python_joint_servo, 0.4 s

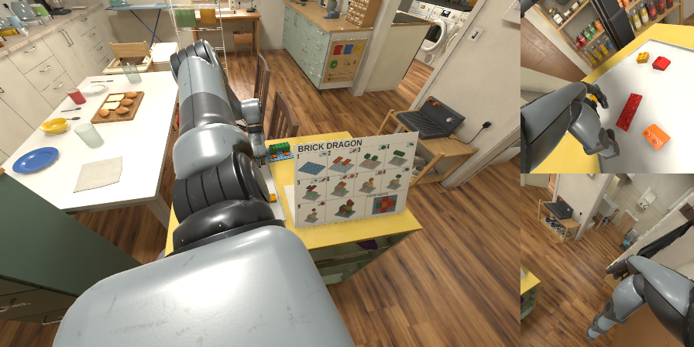R joints 86 42 -40 80 -122 99 -135, 617 -34 1320, 0 0 -100, 100 0 0, 96, tips 17 -13 122, 29 106 123, 6 107 125, -18 107 121. L joints 23 104 -92 68 -17 77 18, 232 605 928, -2 0 -100, 10 100 -1, 25, tips 17 -18 107, 27 -75 109, 6 -44 75, -13 -40 67. Torso joints 760. Base. Head 71 49. Camera 76 74 1512, 21 62 -75, 95 -33 0
right.servo_j([1.500, 0.733, -0.696, 1.403, -2.135, 1.723, -2.362])
right.gripper.move(0.096)
right.move_thumb(0.017, -0.013, 0.122)
right.move_index(0.029, 0.106, 0.123)
right.move_middle(0.006, 0.107, 0.125)
right.move_ring(-0.018, 0.107, 0.121)
left.servo_j([0.402, 1.819, -1.609, 1.188, -0.290, 1.343, 0.308])
left.gripper.move(0.025)
left.move_thumb(0.017, -0.018, 0.107)
left.move_index(0.027, -0.075, 0.109)
left.move_middle(0.006, -0.044, 0.075)
left.move_ring(-0.013, -0.040, 0.067)
torso.move(0.760)
base.move(0.000, 0.000, 0.000)
head.move(1.238, 0.854)

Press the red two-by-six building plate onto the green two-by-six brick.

right.servo_j([1.500, 0.732, -0.696, 1.402, -2.136, 1.722, -2.362])
right.move_index(0.029, 0.106, 0.124)
left.servo_j([0.260, 1.954, -1.697, 1.490, 0.189, 1.042, 0.385])
left.move_middle(0.006, -0.043, 0.075)
